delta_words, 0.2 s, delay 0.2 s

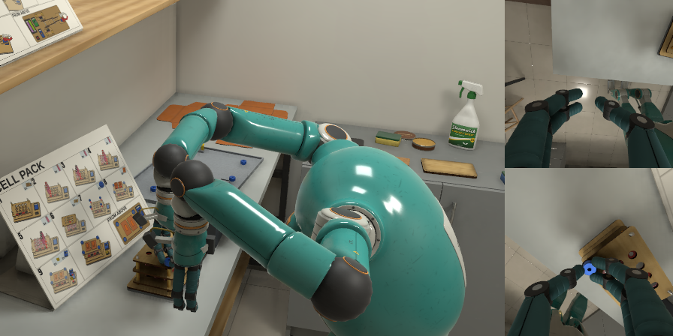R -140 758 1170, -1 100 0, -60 0 80, 7, tips 0 -14 144, 12 12 145, -12 8 145. L -75 687 935, 0 100 0, 14 0 99, 17, tips 0 18 145, 12 -17 146, -12 -17 147. Base. Camera 858, 2 41 91, 100 -6 0

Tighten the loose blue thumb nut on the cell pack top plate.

R left 1 down 1 away 1 cw 31 close 7t500523488i500482491m500483492 L right 0 open 1t500500500i500500500m500501500 B500500500
